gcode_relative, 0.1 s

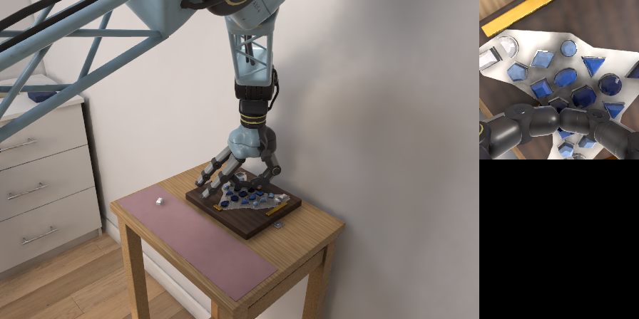R 843 72 915, 1 -1 -100, -80 61 -1, 0, tips 0 -11 157, 30 123 158, 0 9 159, -30 125 157. Camera 155 -405 1449, 70 53 -48, 61 -79 3

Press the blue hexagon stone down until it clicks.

G91 G1 X-1.1 Y-0.4 Z-2.3
M100 (index) 0.0 -2.0 2.0
M100 (ring) 0.0 -2.0 2.0
